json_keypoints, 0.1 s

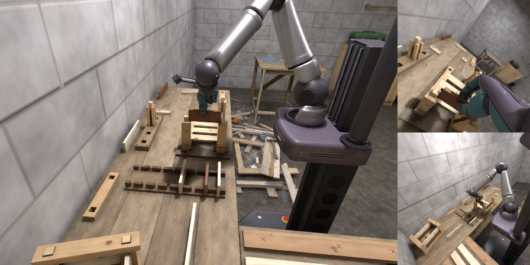R 440 -37 189, 0 -9 -100, 0 -100 9, 5, tips 15 37 124, 24 57 126, 6 57 125, -10 42 56, -22 42 51. Base. Camera 393 834 606, 6 -86 -51, -100 -9 3
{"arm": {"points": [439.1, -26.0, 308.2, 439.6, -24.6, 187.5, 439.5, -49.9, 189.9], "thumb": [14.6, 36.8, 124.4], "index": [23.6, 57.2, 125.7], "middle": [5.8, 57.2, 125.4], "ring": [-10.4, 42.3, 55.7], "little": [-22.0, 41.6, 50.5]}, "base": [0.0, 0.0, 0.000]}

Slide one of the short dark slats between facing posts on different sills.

{"arm": {"points": [438.9, -26.4, 303.6, 439.7, -27.7, 183.2, 439.6, -47.6, 185.1], "thumb": [16.0, 50.0, 120.3], "index": [23.0, 50.9, 122.9], "middle": [5.5, 51.1, 122.5], "ring": [-10.6, 42.5, 55.6], "little": [-21.3, 40.8, 50.9]}, "base": [0.0, -0.1, 0.000]}
